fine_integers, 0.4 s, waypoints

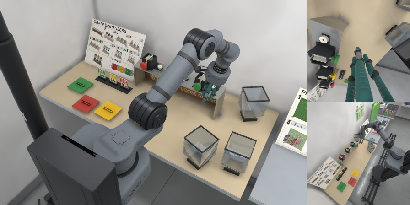R 659 -68 224, 4 21 -98, -46 -86 -21, 30. Base. Camera -335 -414 1164, 60 40 -69, 54 -84 -1
65908,-6754,22398,-28379,6944,178,2960,0,0,0

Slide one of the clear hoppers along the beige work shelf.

65863,-6723,22448,-28382,6989,156,2962,-13,-9680,6
